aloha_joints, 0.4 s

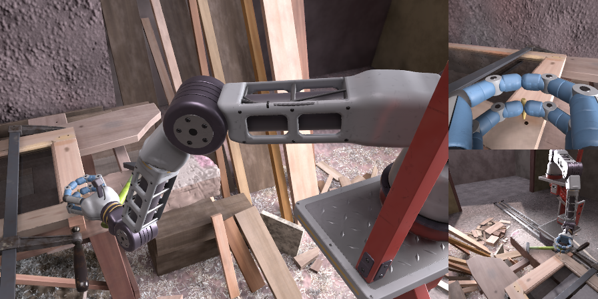R joints -56 94 69 32 -70 81, 750 584 85, 89 44 -9, 44 -90 0, 0, tips 18 -8 130, 18 5 130, -18 8 131, -18 -8 131. Torso joints 532. Base. Camera -66 549 819, 70 -34 -63, -41 -91 5
[-0.982, 1.635, 1.205, 0.563, -1.222, 1.410, 0.00, 0.018, -0.008, 0.130, 0.018, 0.005, 0.130, -0.018, 0.008, 0.131, -0.018, -0.008, 0.131, 0.532, 0.000, 0.000, 0.000]

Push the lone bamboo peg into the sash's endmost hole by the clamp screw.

[-0.978, 1.646, 1.193, 0.559, -1.219, 1.407, 0.00, 0.018, -0.007, 0.130, 0.018, 0.003, 0.129, -0.018, 0.005, 0.129, -0.018, -0.004, 0.129, 0.532, 0.000, 0.000, 0.000]
